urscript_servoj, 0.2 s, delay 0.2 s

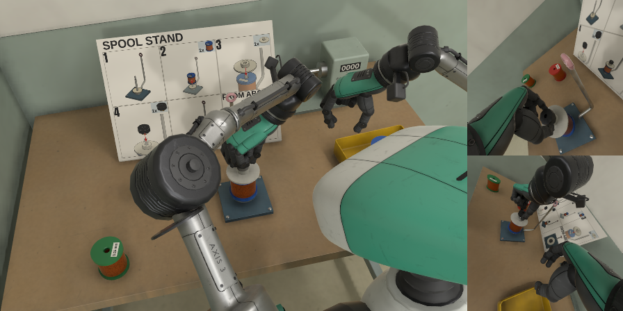R joints 96 56 -44 118 88 -90 18, 500 -148 178, 0 0 -100, 76 65 0, 37, tips 15 21 124, 24 73 125, 6 73 126, -10 40 66, -22 39 60. L joints 147 11 -115 87 106 -109 143, 539 71 133, 1 1 -100, -17 -99 -1, 14, tips 15 -27 124, 16 -67 125, 6 -44 68, -10 -42 61, -21 -40 55. Torso joints 106. Base. Camera -39 310 795, 65 -25 -72, -40 -91 -5
servoj([1.6694, 0.9740, -0.7613, 2.0652, 1.5292, -1.5674, 0.3216]) # right
rq_move(156) # right
set_thumb([0.015, 0.021, 0.124]) # right
set_index([0.024, 0.073, 0.125]) # right
set_middle([0.006, 0.073, 0.126]) # right
set_ring([-0.010, 0.040, 0.066]) # right
set_little([-0.022, 0.039, 0.060]) # right
servoj([2.5608, 0.1884, -2.0078, 1.5156, 1.8551, -1.9047, 2.4879]) # left
rq_move(218) # left
set_thumb([0.015, -0.027, 0.124]) # left
set_index([0.016, -0.067, 0.125]) # left
set_middle([0.006, -0.044, 0.068]) # left
set_ring([-0.010, -0.042, 0.061]) # left
set_little([-0.021, -0.040, 0.055]) # left
set_torso([0.106])
set_base([0.000, 0.000, 0.0000])

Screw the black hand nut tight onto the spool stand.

set_index([0.024, 0.074, 0.125]) # right
set_middle([0.006, 0.073, 0.125]) # right
set_little([-0.021, 0.039, 0.060]) # right
servoj([2.5610, 0.1888, -2.0076, 1.5174, 1.8556, -1.9045, 2.4884]) # left
rq_move(254) # left
set_thumb([0.008, -0.045, 0.121]) # left
set_index([0.024, -0.050, 0.122]) # left
set_middle([0.006, -0.044, 0.069]) # left
